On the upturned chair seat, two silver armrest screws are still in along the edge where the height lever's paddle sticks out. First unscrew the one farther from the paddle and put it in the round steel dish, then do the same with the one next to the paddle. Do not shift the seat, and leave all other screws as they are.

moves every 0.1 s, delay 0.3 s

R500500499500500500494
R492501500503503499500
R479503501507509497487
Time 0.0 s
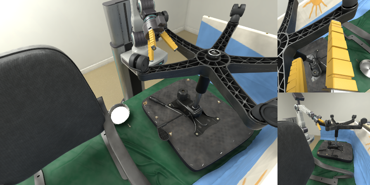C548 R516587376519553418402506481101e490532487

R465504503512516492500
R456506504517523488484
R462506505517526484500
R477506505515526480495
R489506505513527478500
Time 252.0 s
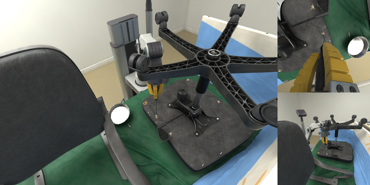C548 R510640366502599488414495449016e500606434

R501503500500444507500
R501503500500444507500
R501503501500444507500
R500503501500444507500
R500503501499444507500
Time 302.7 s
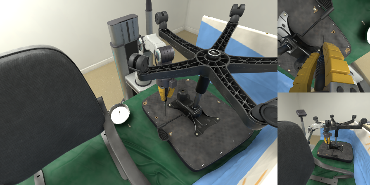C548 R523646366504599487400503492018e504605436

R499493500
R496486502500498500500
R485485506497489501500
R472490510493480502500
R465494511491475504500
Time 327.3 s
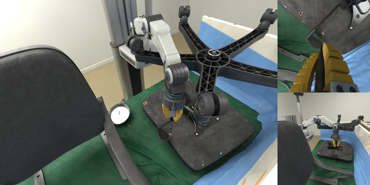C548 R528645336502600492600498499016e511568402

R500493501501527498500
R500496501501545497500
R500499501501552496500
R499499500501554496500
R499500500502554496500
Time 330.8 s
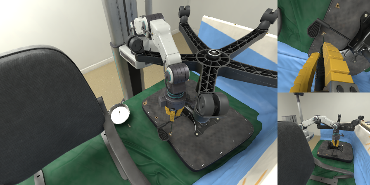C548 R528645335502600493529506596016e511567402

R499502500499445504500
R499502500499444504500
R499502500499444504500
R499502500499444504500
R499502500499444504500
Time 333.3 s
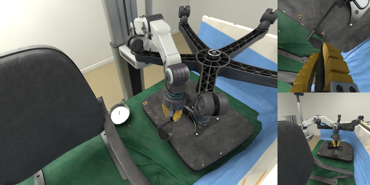C548 R528645335502600493600498495016e511568402

R500498501500505500500
R500494501500513499500
R500494501501530498500
R500496500501546497500
R500499500501553496500
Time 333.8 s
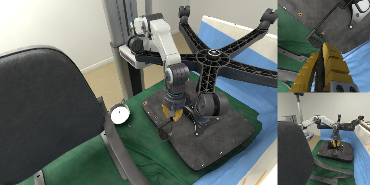C548 R528645335502600493600498494016e511567402

R500499500501554496500
R499499500502554496500
R499500501502554496500
R499500501501554496500
R500499500501554496500
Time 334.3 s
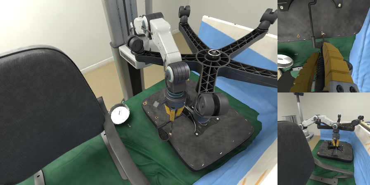C548 R528643335502600493559493420016e511566402

R500499500502554496500
R500500500502554497500
R500499500501555496500
R500500501501555496500
R500499501501554496500
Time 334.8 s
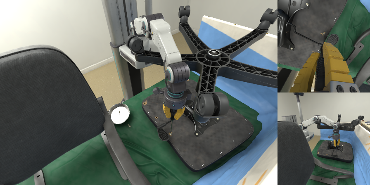C548 R528644336502600494462495408016e511567402

R500499500501554496500
R499499500501554496500
R499500500501554496500
R500500500501554496500
R500499501501554496500
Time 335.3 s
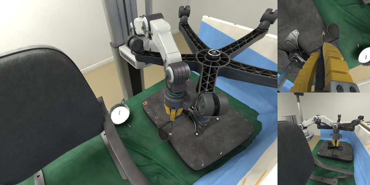C548 R528643336502600494403500474016e511567402

R500499501501555496500
R499499500501555496500
R499500500501554496500
R500500500501554496500
R500499501501554496500
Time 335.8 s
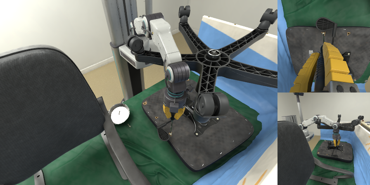C548 R528643336502600493435506576016e511567402

R500499501501550496500
R499499500500532498500
R499499500500512499500
hold
hold
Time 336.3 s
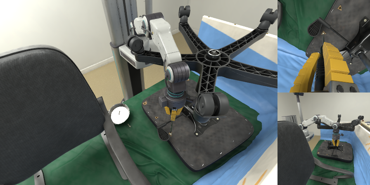C548 R528644336502600493525506597016e511566402

R500501500
R501503500
R501505500
R500506500500496500500
R499505500500477502500
R499505500499456503500
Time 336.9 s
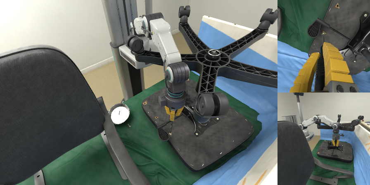C548 R528644335502600493529506595016e511567402

R500503500499446504500
R500503500499445504500
R500503500499444504500
R500503500499443504500
R500503500499443504500
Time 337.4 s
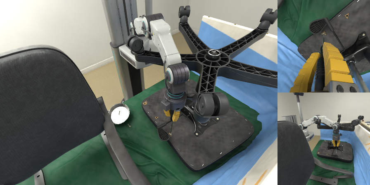C548 R528645335502600493476507597016e511567402

R500503500499444504500
R500503500499444504500
R500503500499443504500
R500503500499443504500
R500503500499444504500
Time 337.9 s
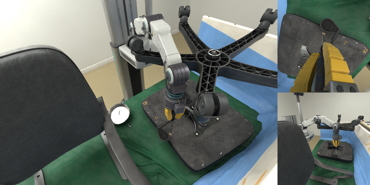C548 R528645335502600493404504528016e511568402

R500503500499444504500
R500503500499443504500
R500503500499443504500
R500503500499444504500
R500503500499444504500
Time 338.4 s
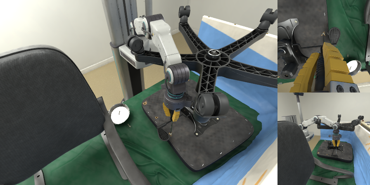C548 R528645335502600493427497432016e511568402

R500503500499443504500
R500503500499443504500
R500503500499444504500
R500503501499444504500
R500503501498443504500
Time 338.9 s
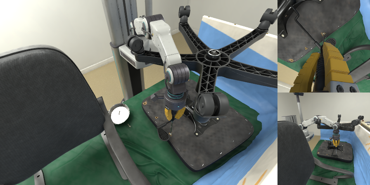C548 R528645335502600493523493403016e511568402

R501503501499443504500
R501503500499448504500
R501503500499467502500
R501503500500487501500
hold
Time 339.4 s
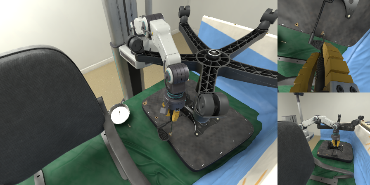C548 R528645335502600493596496471016e511567402

hold
R500499501500505500500
R500495501500513499500
R500494501500530498500
R500496501501546497500
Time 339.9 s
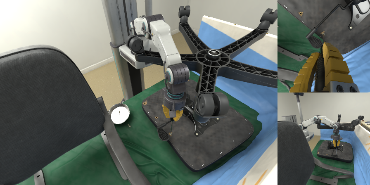C548 R528645335502600493600498500016e511568402

R500499501501553496500
R500499500501554496500
R500499500502554496500
R500499500502554496500
R499500501501554496500
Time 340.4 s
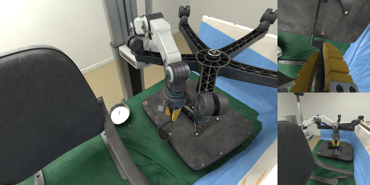C548 R528644336502600493580494441016e511566402

R499499501501554496500
R499499500502554496500
R500500500502554497500
R500500500501554496500
R500500501501555496500
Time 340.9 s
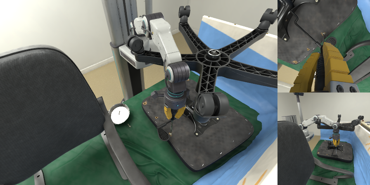C548 R528643336502600493492493401016e511566402

R500499501501555496500
R500499500501554496500
R500499500501554496500
R500499500501554496500
R499500500501554496500
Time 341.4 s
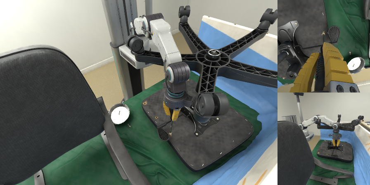C548 R528644336502600494410499456016e511567402

R499500500501554496500
R499499501501555496500
R500499501501555496500
R500499500501554496500
R500500500501554496500
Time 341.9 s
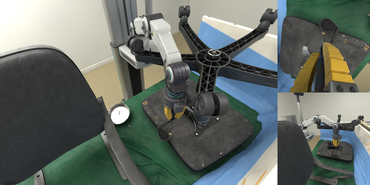C548 R528644335502600493415505553016e511567402

R500499500501554496500
R500499501501550496500
R499499501500532498500
hold
R499499500500502500500
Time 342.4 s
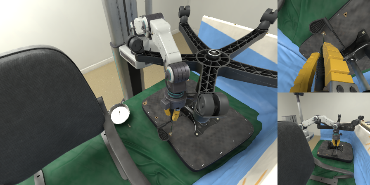C548 R528644335502600493501507600016e511567402

hold
R500500500
hold
R500501500
R500503500
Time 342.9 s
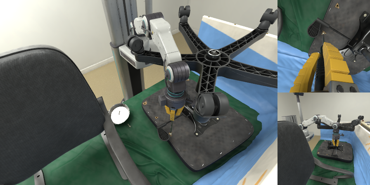C548 R528643336502600493530506595016e511566402

R500505500
R500505500500496500500
R500504500500477502500
R500503500499456503500
R500503500499447504500
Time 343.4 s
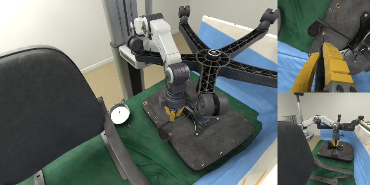C548 R528644335502600493529506595016e511567402

R500503500499445504500
R500503500499443504500
R500503500499443504500
R500503500499444504500
R499503500499444504500
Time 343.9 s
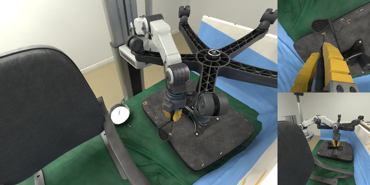C548 R528645335502600493457507590016e511568402

R499503500499443504500
R499503500499443504500
R499503500499443504500
R500503500499444504500
R500503500499444504500
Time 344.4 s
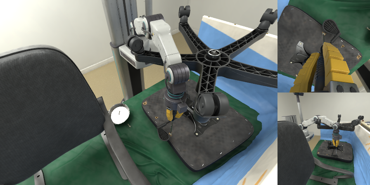C548 R528645335502600493400502508016e511568402

R500503500499443504500
R500503500499443504500
R500503500499444504500
R500503500499444504500
R500504500499443504500
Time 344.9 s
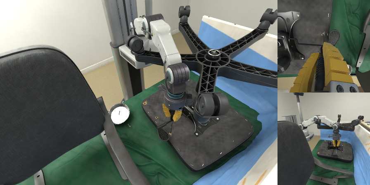C548 R528645335502600493443495418016e511568402

R500504500499443504500
R500504500499443504500
R500504500499443504500
R500504500498444504500
R500504500498444504500
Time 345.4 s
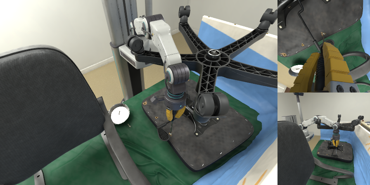C548 R528645335502600493542493410016e511568402

R501504500499447504500
R501504499499466502500
hold
R501504500500497500500
R501504500500499500500
